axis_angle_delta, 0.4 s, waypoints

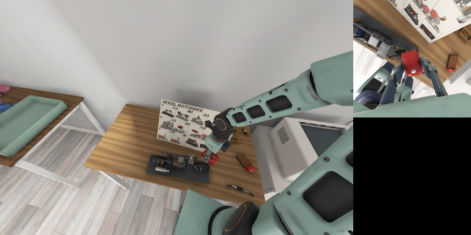R 306 106 202, 1 -1 -100, 88 -47 1, 54. Base. Camera -8 165 804, 60 25 -76, 38 -92 0

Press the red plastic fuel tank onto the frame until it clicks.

position: -3.8 9.8 4.7; rotation: 0.00 0.03 1.00 26.9; gripper: 4.3
base: 0.0 0.0 0.0
